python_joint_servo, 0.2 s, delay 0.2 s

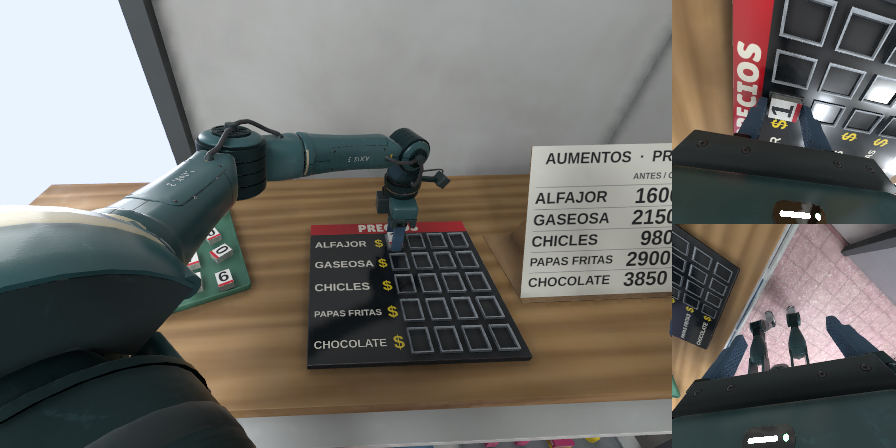R joints 112 38 -91 109 -69 96 -108, 396 -129 273, 0 0 -100, 0 -100 0, 110. L joints 78 38 -88 64 -96 80 -22, 575 294 32, 1 0 -100, -74 -67 0, 46. Torso joints 421. Base. Head 40 40. Camera 95 55 508, 59 49 -64, 64 -77 0
right.servo_j([1.953, 0.672, -1.583, 1.911, -1.211, 1.681, -1.883])
right.gripper.move(0.110)
left.servo_j([1.353, 0.671, -1.537, 1.119, -1.682, 1.398, -0.385])
left.gripper.move(0.046)
torso.move(0.421)
base.move(0.000, 0.000, 0.000)
head.move(0.699, 0.700)

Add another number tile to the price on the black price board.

left.servo_j([1.383, 0.684, -1.528, 1.143, -1.673, 1.433, -0.377])
